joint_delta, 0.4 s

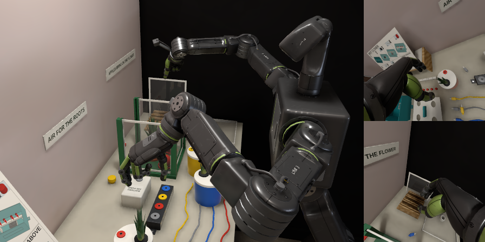R joints 122 55 -118 86 59 -91 119, 572 -477 345, 35 -10 -93, 6 -99 13, 24, tips 15 27 124, 24 67 125, 7 67 125, -10 40 66, -22 39 59. L joints 113 70 -91 124 -107 92 -108, 436 306 328, -1 1 -100, -94 -34 1, 73, tips 15 -3 124, 24 -91 125, 6 -91 125, -10 -40 66, -22 -40 59. Torso joints 472. Base. Camera 222 964 835, 16 -88 -44, -98 -19 2

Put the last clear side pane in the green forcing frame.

R476461503415503487514499t500500500i500500500m500500500r500500500l501500500 L500501500501501500500501t500500500i500500500m500500500r500500499l500500500 B500500500
